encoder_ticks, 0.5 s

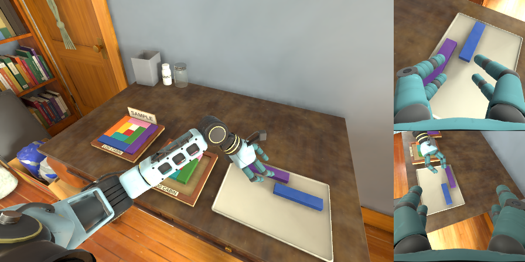R joints 59 60 -24 87 -70 89 -142, 535 -284 344, 32 73 -61, 94 -30 14, 112, tips 19 -66 131, 19 66 131, -19 66 131, -19 -66 131. L joints 33 22 -34 97 61 -70 64, 539 10 100, 29 -68 -68, -90 -43 5, 44, tips 19 30 131, 19 -30 131, -19 -30 131, -19 30 131. Torso joints 655. Base. Camera 129 35 581, 66 32 -67, 44 -90 0
2718,2735,1770,3042,1253,3056,435,112,19,-66,131,19,66,131,-19,66,131,-19,-66,131,2426,2297,1659,3152,2737,1254,2777,44,19,30,131,19,-30,131,-19,-30,131,-19,30,131,655,0,0,2048

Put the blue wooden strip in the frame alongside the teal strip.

2718,2736,1771,3043,1254,3056,436,112,19,-66,131,19,66,131,-19,66,131,-19,-66,131,2606,2069,1563,2791,2823,1229,2491,44,19,30,131,19,-30,131,-19,-30,131,-19,31,131,655,0,0,2048
